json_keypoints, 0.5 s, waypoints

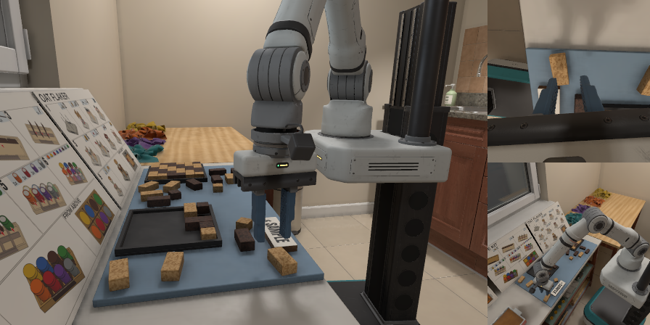R 360 511 70, 1 0 -100, 96 27 1, 31. Camera 432 945 278, -6 -97 -23, -100 6 1
{"arm": {"points": [359.1, 511.1, 189.6, 335.1, 504.4, 69.5, 384.5, 518.0, 69.8]}}

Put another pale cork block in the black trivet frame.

{"arm": {"points": [340.2, 526.4, 172.6, 316.4, 518.9, 52.4, 365.3, 534.2, 52.7]}}
